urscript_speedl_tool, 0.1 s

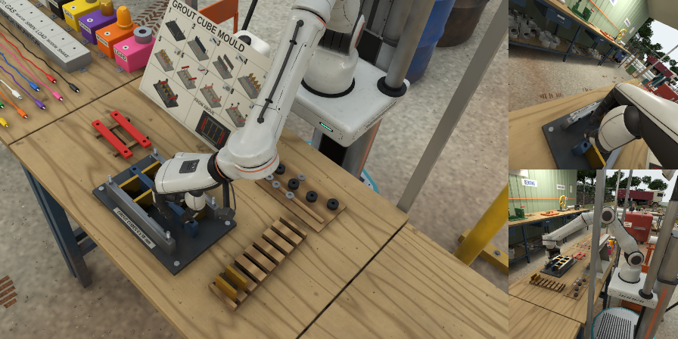R -108 915 620, -9 100 3, -97 -9 23, 1, tips 21 50 176, 22 83 178, 9 60 100, -14 57 88, -31 56 81. Base. Camera 1011, 6 77 64, 100 -7 0

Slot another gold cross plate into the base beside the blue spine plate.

speedl(in_tool([0.126, -0.172, -0.023, -0.01, 0.11, -1.25]), a=5)
rq_move(252)
set_thumb([0.000, 0.000, 0.000])
set_index([0.000, 0.000, 0.000])
set_middle([0.000, 0.000, 0.000])
set_ring([0.000, 0.000, 0.000])
set_little([-0.009, 0.004, -0.003])
set_base([0.000, 0.000, 0.00])
